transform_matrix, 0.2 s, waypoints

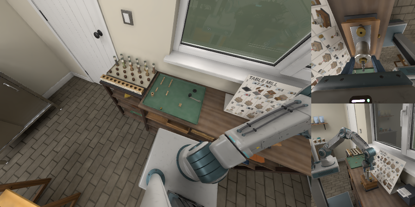R 402 -433 172, 3 45 -89, -100 4 -1, 52. Base. Camera -15 175 755, 47 18 -86, 35 -94 0
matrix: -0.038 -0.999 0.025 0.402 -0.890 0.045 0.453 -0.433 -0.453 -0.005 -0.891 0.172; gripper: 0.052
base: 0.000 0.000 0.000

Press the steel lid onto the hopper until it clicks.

matrix: -0.037 -0.999 0.027 0.403 -0.892 0.045 0.450 -0.434 -0.451 -0.007 -0.892 0.164; gripper: 0.042
base: 0.000 0.000 -0.001
